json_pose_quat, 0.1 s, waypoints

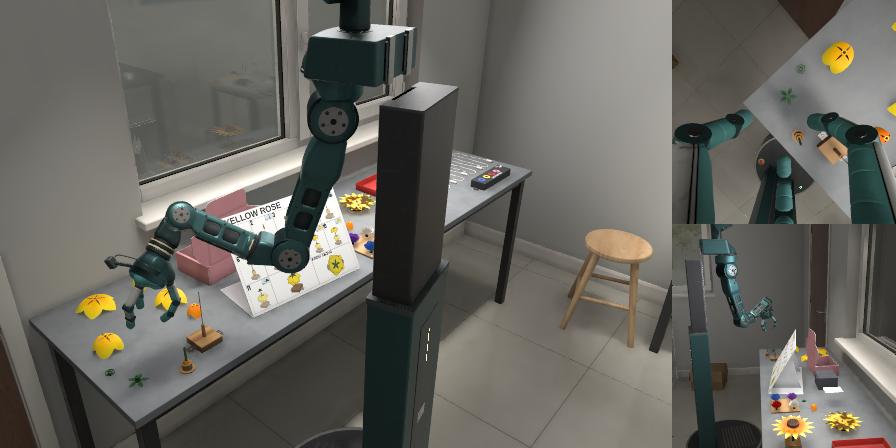R 414 289 207, 19 17 -97, 9 -98 -16, 70, tips 0 -50 153, 35 20 153, -34 20 153. Base. Camera -481 1026 996, 42 -78 -46, -88 -47 0
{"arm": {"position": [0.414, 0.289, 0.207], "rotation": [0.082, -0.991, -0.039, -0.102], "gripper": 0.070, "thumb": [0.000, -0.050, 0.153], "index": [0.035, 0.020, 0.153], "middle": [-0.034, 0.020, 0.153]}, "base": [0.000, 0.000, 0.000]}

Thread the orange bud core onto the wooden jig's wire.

{"arm": {"position": [0.406, 0.271, 0.185], "rotation": [0.071, -0.994, 0.042, -0.075], "gripper": 0.047, "thumb": [0.000, -0.038, 0.153], "index": [0.024, 0.013, 0.153], "middle": [-0.023, 0.013, 0.153]}}
